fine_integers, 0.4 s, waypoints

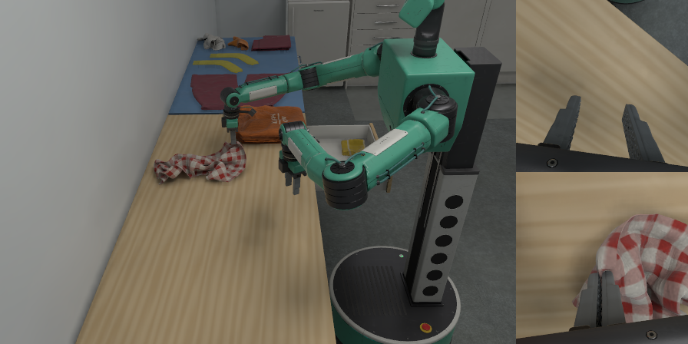R 713 -310 883, 0 1 -100, -8 100 1, 2. L 478 169 982, 0 0 -100, -42 91 0, 45. Base. Camera 547 1412 1896, 3 -82 -57, -100 -2 -3
71350,-31049,88275,-1181,31392,152,211,47813,16947,98247,6763,-30650,65,4477,0,0,0

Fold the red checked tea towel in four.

71150,-31015,88450,-1209,31367,147,0,47600,16997,98359,6764,-30673,81,4477,-21,4,1
